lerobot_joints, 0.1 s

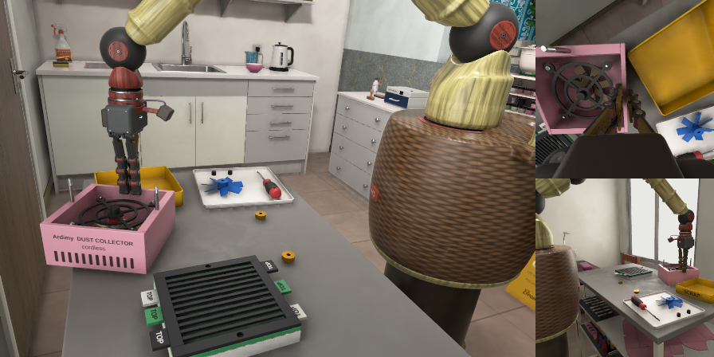R joints -7 57 6 71 0 45 11, 766 89 95, 0 1 -100, -7 -100 -1, 7. Torso joints 368. Camera 509 848 434, -4 -93 -37, -100 2 7
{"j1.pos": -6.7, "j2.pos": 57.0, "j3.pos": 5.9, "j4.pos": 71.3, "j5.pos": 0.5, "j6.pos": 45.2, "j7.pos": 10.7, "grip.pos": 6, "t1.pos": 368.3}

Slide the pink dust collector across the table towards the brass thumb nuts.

{"j1.pos": -7.2, "j2.pos": 55.1, "j3.pos": 6.8, "j4.pos": 73.8, "j5.pos": 0.4, "j6.pos": 43.7, "j7.pos": 7.2, "grip.pos": 4, "t1.pos": 368.3}
